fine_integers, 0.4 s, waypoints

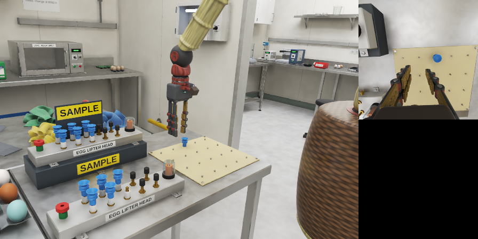R 639 174 955, -1 0 -100, 7 -100 -1, 39. Base. Camera -159 793 1319, 75 -59 -31, -60 -80 5
63889,17361,95492,-31347,-1109,181,3947,0,0,0

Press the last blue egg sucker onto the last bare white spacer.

66988,11296,93624,-31440,-1097,157,3948,8,8,-1
